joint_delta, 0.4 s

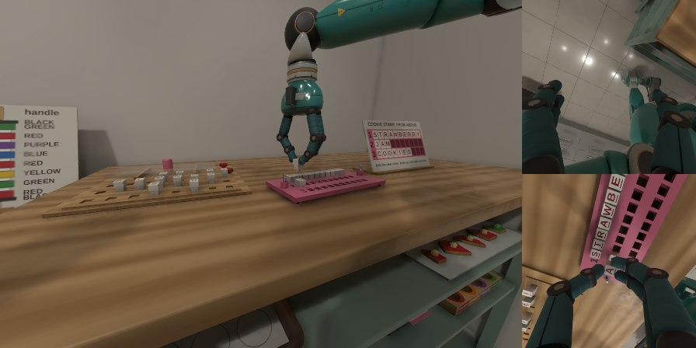R joints 102 114 -77 125 -74 82 33, 369 -400 79, -2 1 -100, -100 -2 2, 11, tips 0 -15 145, 12 11 145, -12 15 147. L joints 44 107 27 124 -48 115 -32, 289 332 258, 0 0 -100, 0 -100 0, 126, tips 0 75 145, 12 -74 147, -12 -74 147. Torso joints 397. Base. Head -46 14. Camera 162 -67 133, 68 -70 -24, -72 -70 0

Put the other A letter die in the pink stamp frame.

R475535480515489466470489t500505498i500500500m500494498
